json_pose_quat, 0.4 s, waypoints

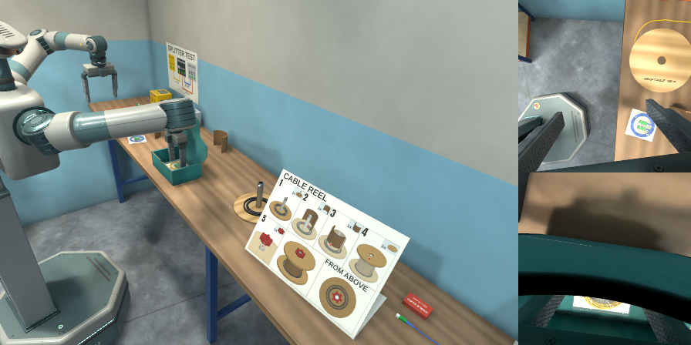R 536 -281 38, 0 0 -100, -21 -98 0, 102. L 482 238 237, 0 17 -98, 100 0 0, 128. Base. Camera -222 -1321 755, 69 51 -51, 63 -77 8
{"right": {"position": [0.536, -0.281, 0.038], "rotation": [0.001, 0.994, -0.105, 0.001], "gripper": 0.102}, "left": {"position": [0.482, 0.238, 0.237], "rotation": [0.061, -0.704, -0.705, -0.061], "gripper": 0.128}, "base": [0.000, 0.000, 0.000]}

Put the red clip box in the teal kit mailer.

{"right": {"position": [0.531, -0.281, 0.080]}}
